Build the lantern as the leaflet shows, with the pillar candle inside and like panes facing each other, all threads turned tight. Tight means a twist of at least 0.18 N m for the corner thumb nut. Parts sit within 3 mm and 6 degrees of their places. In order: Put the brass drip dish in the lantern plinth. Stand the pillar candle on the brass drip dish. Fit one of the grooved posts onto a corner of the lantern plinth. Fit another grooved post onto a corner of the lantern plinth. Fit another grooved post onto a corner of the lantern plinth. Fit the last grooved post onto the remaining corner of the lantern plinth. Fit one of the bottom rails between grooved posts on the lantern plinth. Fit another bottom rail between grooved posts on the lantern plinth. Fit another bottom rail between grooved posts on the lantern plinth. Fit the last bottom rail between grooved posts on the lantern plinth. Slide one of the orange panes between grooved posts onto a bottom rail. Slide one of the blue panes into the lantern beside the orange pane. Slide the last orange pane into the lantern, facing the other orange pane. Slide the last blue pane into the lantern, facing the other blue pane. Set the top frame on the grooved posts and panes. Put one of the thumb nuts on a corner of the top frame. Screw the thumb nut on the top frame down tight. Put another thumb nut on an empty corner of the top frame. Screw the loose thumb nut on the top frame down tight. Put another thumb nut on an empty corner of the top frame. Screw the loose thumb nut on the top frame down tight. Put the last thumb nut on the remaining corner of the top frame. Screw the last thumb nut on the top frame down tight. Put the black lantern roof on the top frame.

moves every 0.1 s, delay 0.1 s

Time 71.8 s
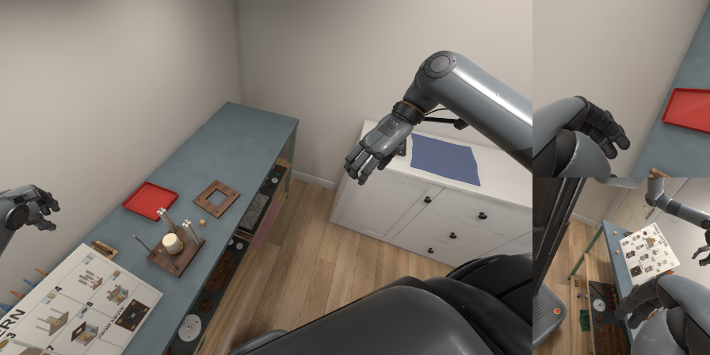C549 R567600340500600500413500450064t517506624i527587625m506587625r484587621e620562276 L364616316500600500559500419040t517481623i526425624m506425624r485425621e389597212

L453493459499468500500
L455499459499467500500
L457505459499467500500
L458510459499468500500e501500493
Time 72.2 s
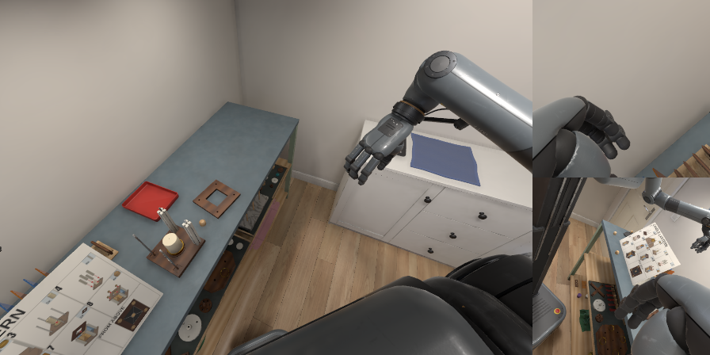C549 R567600340500600500413500450064t517506624i527587625m506587625r484587621e620562276 L342614296501600501593500463040t517481623i526425624m506425624r485425621e390598205

L459515459499468500500
L461519459499467500500
L463524459499467500500
L465529460498468500500
